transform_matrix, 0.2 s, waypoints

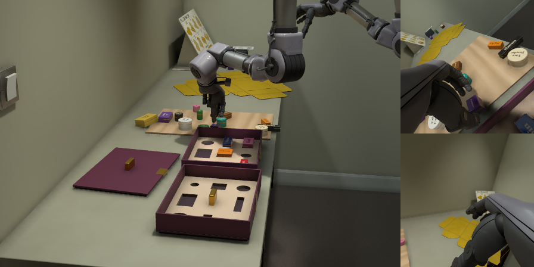R 432 -227 334, 38 42 -82, 92 -14 36, 96, tips 15 -12 123, 26 105 124, 5 106 125, -16 106 122, -40 102 103. L 361 195 80, 0 0 -100, -59 81 0, 43, tips 15 -18 124, 23 -76 125, 5 -76 125, -11 -40 66, -27 -37 60. Base. Camera -1127 1328 676, 77 -55 -33, -58 -81 0
right matrix: -0.038 0.924 0.380 0.432 0.897 -0.136 0.420 -0.227 0.440 0.357 -0.824 0.334; gripper: 0.096; thumb: 0.015 -0.012 0.123; index: 0.026 0.105 0.124; middle: 0.005 0.106 0.125; ring: -0.016 0.106 0.122; little: -0.040 0.102 0.103
left matrix: -0.805 -0.593 0.000 0.361 -0.593 0.805 -0.002 0.195 0.001 -0.002 -1.000 0.080; gripper: 0.043; thumb: 0.015 -0.018 0.124; index: 0.023 -0.076 0.125; middle: 0.005 -0.076 0.125; ring: -0.011 -0.040 0.066; little: -0.027 -0.037 0.060
base: 0.000 0.000 0.000

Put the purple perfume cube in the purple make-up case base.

right matrix: -0.035 0.926 0.377 0.431 0.897 -0.136 0.420 -0.227 0.440 0.353 -0.826 0.334
left matrix: -0.810 -0.586 0.000 0.375 -0.586 0.810 -0.002 0.187 0.001 -0.002 -1.000 0.070; gripper: 0.042; thumb: 0.015 -0.019 0.124; index: 0.023 -0.075 0.125; ring: -0.012 -0.040 0.065
